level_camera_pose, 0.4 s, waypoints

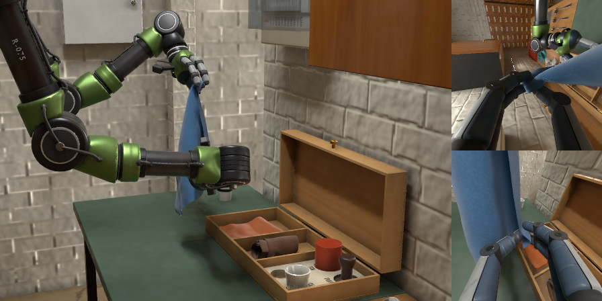R -24 387 1394, 14 29 95, 97 -23 -7, 0, tips 0 -6 145, 12 2 147, -12 1 147. L -61 164 1443, 40 26 -88, 0 96 28, 0, tips 0 3 145, 12 -1 146, -12 -2 146. Base. Camera 586, 0 23 97, 100 0 0
R494597599514529595597477493000t500500500i500500500m500500500 L485541611540526412500596528000t500500500i500500500m500500500 B500500500

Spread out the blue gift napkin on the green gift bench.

R491592598524535591592463490000t500525485i500480488m500480489 L480540620546542422511585552000t500477486i500518490m500517490
